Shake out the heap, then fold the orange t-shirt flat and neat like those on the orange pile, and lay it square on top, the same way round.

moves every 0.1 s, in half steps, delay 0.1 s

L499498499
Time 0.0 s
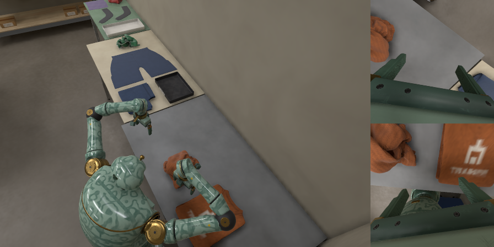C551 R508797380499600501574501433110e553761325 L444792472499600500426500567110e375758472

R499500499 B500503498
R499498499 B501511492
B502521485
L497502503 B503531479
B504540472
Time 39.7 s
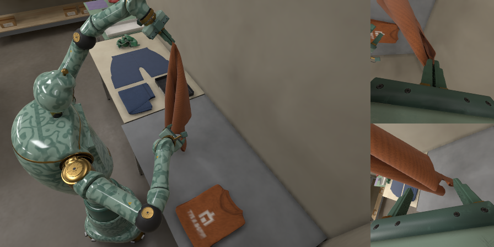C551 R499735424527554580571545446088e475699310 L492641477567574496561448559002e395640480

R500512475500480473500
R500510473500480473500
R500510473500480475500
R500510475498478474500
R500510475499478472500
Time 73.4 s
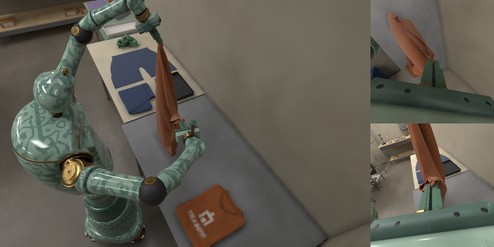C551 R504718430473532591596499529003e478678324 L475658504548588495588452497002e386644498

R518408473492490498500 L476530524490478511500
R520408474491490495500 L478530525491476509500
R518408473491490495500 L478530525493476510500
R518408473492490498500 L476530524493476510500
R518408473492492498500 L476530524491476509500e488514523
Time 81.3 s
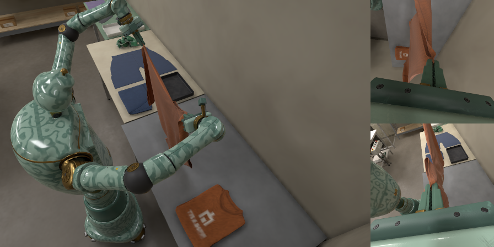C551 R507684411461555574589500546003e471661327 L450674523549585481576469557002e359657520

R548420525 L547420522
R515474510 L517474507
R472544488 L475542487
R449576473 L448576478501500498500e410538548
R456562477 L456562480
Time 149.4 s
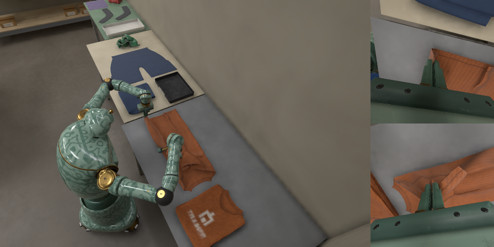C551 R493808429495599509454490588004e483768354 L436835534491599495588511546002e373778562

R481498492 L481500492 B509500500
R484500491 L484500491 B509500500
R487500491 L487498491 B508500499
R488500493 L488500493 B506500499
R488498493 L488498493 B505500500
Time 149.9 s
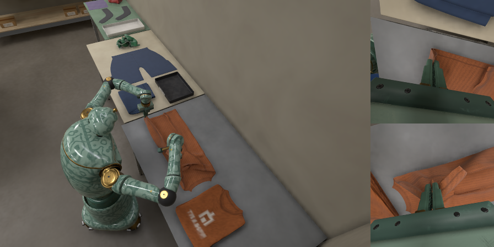C551 R493808429495599509454490588004e487768354 L436835534490599495588511546002e375779565

R491498495 L489498494 B505500500
R495498497
L496500498 B502500500
R495498497
hold
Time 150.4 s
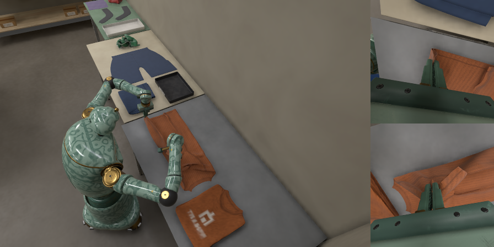C551 R493808429495599509454490588004e488768354 L436835534490599495588511546002e375779566

hold
R500498500
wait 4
R523506512498500504500 L507500504498500504500
R546514525494498508500 L519500508497500505500
R555518529493498510500 L524502511497500505500
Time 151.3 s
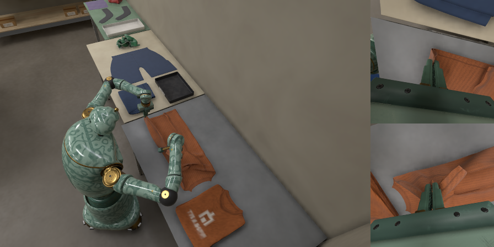C551 R495808430494599508454490588004e489768355 L437835535489599494588512546002e376779566

R555518529493498510500 L519500510496498507500
R551522527494498508500 L516502509495498509500
R549528526495498509500 L518508509494500511500
R548532526494498511500 L518510509493500512500
R548534526494500511500 L517510507493500512500
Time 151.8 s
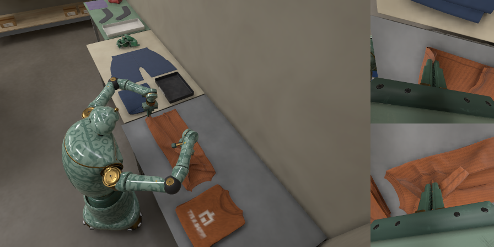C551 R510814438484599501453491588004e493769370 L443836537482598490586521546002e384779564

R544538524495500509500 L514514508493500512500
R541542522495498509500 L512514507492500514500
R539546521494498511500 L512516507491500516500
R535550519494500511500 L512516507493500517500
R530552516495500509500 L511518506494500515500
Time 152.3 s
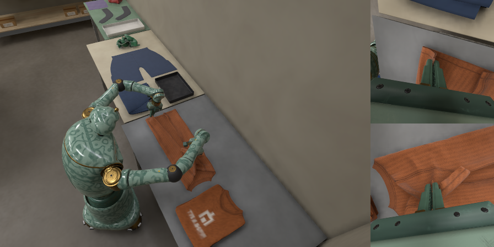C551 R522826445473596495453491588004e494773388 L447840540468593483582536544002e393780560

R526554514494498508500 L507516504493500512500
R519544510494498506500 L504514502494500511500
R512534507497500505500 L504512502496500507500
R512530504497500505500 L502508501497500505500
R511528506e461546590 L502508501497500505500
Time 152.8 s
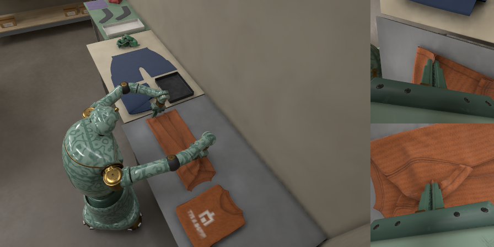C551 R528839448465593491454491588004e492781407 L449845541458588478578548541002e401781556

R503514506e470536565
L500500500499500502500
R498498499
L499498497
hold
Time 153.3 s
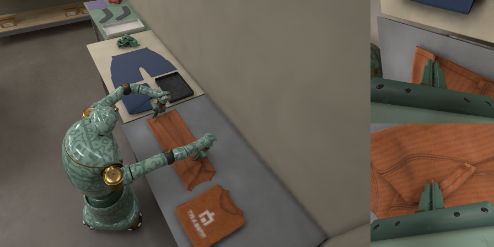C551 R530842449463593490454491588004e486788420 L449846541455586476576551540002e404782555

hold
hold
hold
R497494494e527476449
R490484490501500498500
R483476489502500496500
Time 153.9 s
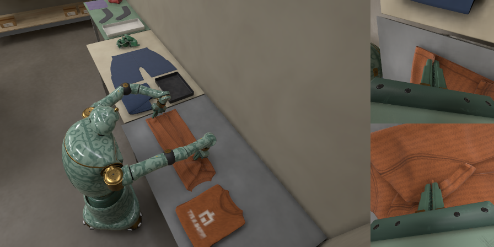C551 R529842449464592489453492588004e488786416 L449846541455586476576551540002e404782555

R481474492504500497500
R478468490505500496500
R473460483504502493500
R468454479504502493500
R464454478506500494500
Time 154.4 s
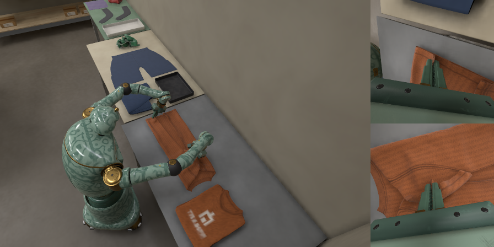C551 R524835446468594492453492588004e494777395 L450846541455586476576551540002e404782555

R461458479506500494500
R459462478504500493500
R458464477504502493500
R456464476504502493500
R456466476504500493500
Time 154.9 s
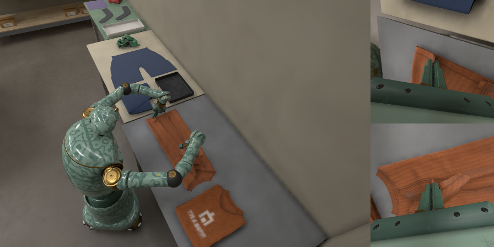C551 R514824440476597496453492588004e494771377 L449846541455586476576551540002e404782555

R458466477504500493500
R454472475503500495500
R452482472503500495500
R450490471504502493500
R449492473504502493500
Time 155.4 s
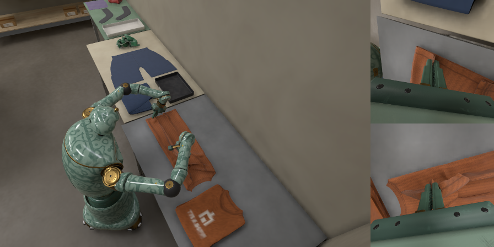C551 R501816433483599500453492588004e492769363 L449846541455586476576551540002e404782555

R452496474
R459506478
R481520490499500506500
R507528504495498513500
R528528515491498516500
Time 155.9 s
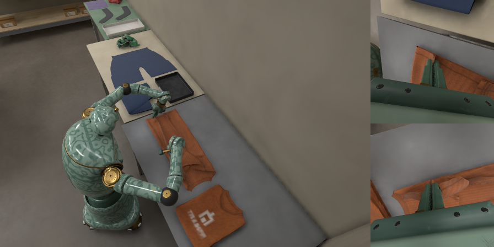C551 R491817428485599502454491588004e489771355 L449846541455586476576551541002e404782555

R539522521491498516500
R544518524491498516500
R546516525491498516500
R544522524492498514500
R541530522492498511500
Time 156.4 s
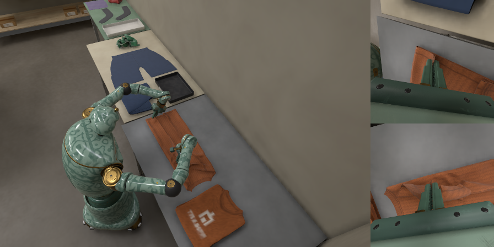C551 R501824433469595494453491588004e493772368 L449846541455586477576550541002e404782555

R539532521492500511500
R539532521493500512500
R535536519493498512500
R532542517493498512500
R528546515493498512500
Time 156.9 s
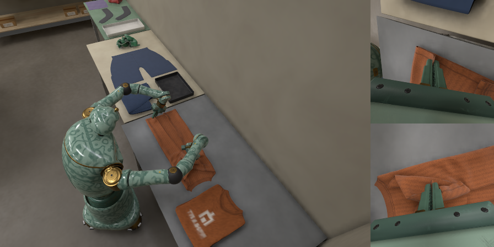C551 R512833439457589486453491588004e495776387 L450846541455586477576550541002e404782555

R526548514491498513500
R519534510494500508500
R508514506499500502500
hold
hold
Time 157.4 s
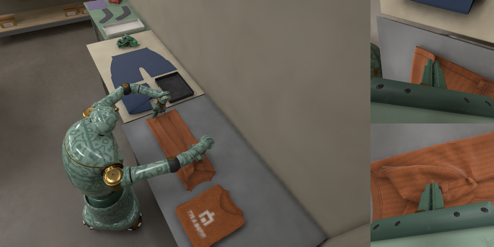C551 R518843442449584482454491588004e492783405 L450846541455586476576551540002e404782555

hold
hold
hold
R493474496504500493500
R487450495508500486500
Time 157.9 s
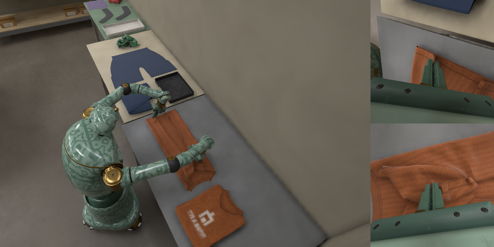C551 R518842442450584482453491588004e492783405 L449846541455586476576551540002e404782555

R485438494509502482500
R487438495509502484500
R487440495509502484500
R485442494509502484500
R474448489509502487500
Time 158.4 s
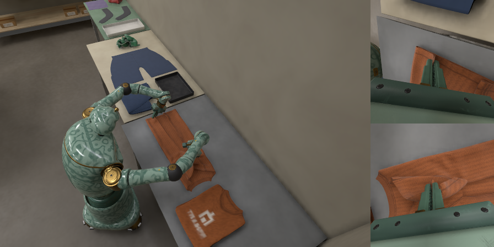C551 R514826441464593489453492588004e494772387 L450846541455586476576551540002e404782555

R464456483508502489500
R459462480507500488500
R459462480507500488500
R457462479507502488500
R458462477506502489500
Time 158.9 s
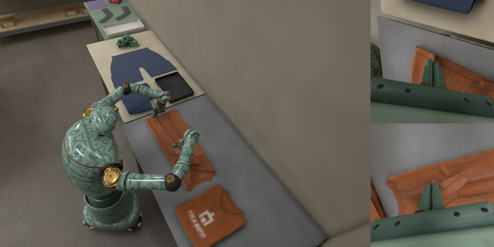C551 R504815436477597497453492588004e493767371 L449846541455586476576551540002e404782555

R458464477506500489500
R455470478506500489500
R450484475505502491500
R446496473505502491500
R447502472505500491500
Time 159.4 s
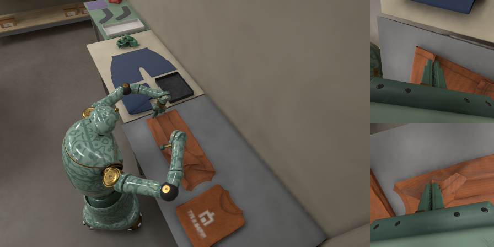C551 R492808430488599503454492588004e489765359 L449846541455586476576551540002e404782555

R447504472505500491500
R444502472506500492500
R448502474506500494500
R468502483502500496500
hold
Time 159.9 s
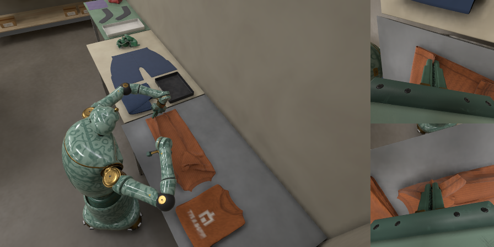C551 R478808423496600508453491588004e486768348 L449846541455586476576551541002e404782555

hold
hold
hold
hold
hold
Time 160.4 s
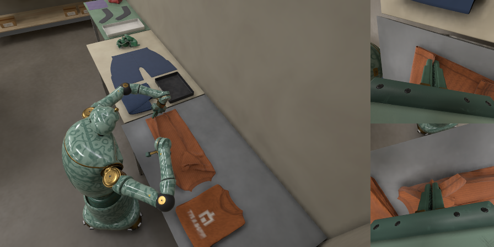C551 R478809423496600508453491588004e485768347 L449846541455586476576551541002e404782555

hold
hold
hold
hold
hold
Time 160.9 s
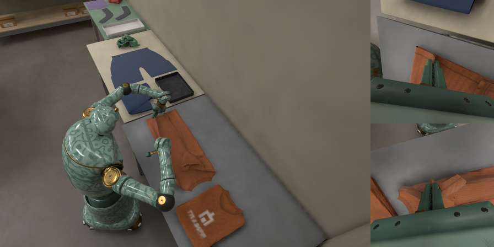C551 R478809423496600508453491588004e485768348 L449846541455586476576551541002e404782555

R502498501
R518498509497500505500
R535498519495500509500
R545500522494500511500
R545500522494500511500
R542504523495500509500
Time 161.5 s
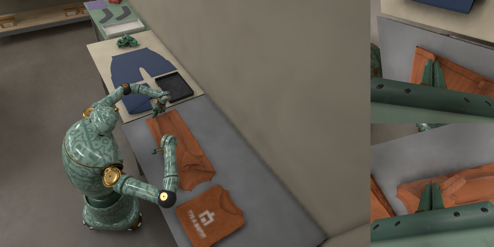C551 R485809426490599505454491588004e487767352 L450846541455586476576551541002e404782555

R542510523494500511500
R542514523493498512500
R541518522493498512500
R539520521494498511500
R539520521494498511500
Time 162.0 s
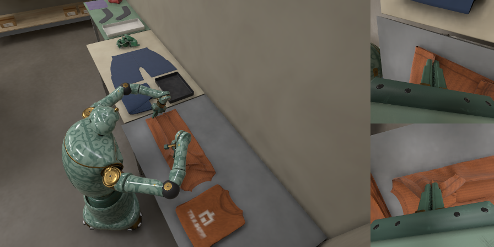C551 R497812433478598499454491588004e491767363 L450846541455586477576551541002e404782555

R537524520493500512500
R535528519493500512500
R532532517494498511500
R530536516494498511500
R531536514493500510500
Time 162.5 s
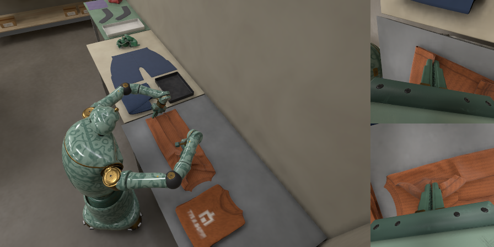C551 R507819438467594492454491588004e494769377 L450846541455586477576551541002e404782555

R531536514493500510500
R525540513494498511500
R519546510495498509500
R519548508495498509500
R519548508494498511500
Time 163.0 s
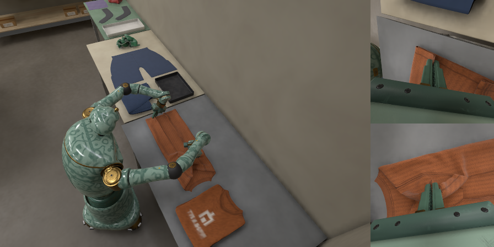C551 R515831442457589486454491588004e494774392 L449846541455586477576551541002e404782555

R514548508494500511500
R509546505495500509500
R504528500
hold
hold
